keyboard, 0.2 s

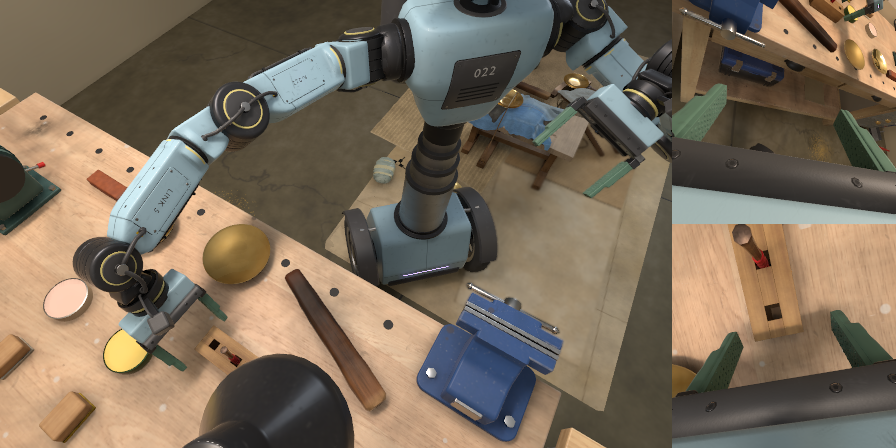R -263 660 193, 35 90 -24, -55 -1 -83, 90. L 363 513 431, -71 56 -42, -68 -39 62, 110. Camera 714, -4 84 54, 100 4 0

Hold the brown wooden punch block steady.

R> d5 f6 s1 x2
